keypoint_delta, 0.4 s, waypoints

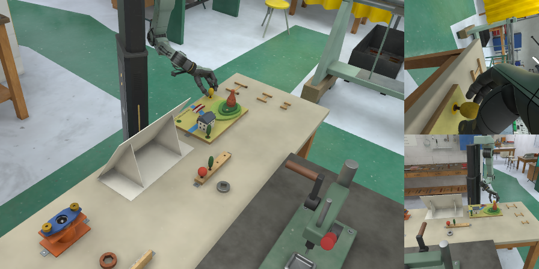R 126 1063 1738, 52 77 -37, 58 1 82, 45, tips 19 24 149, 31 88 150, 8 88 150, -13 48 80. Base. Camera 1121, 5 62 78, 100 -8 0

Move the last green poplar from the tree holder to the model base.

R492470503494501496502501502t500500500i500500500m500500500r500500500 B500500500
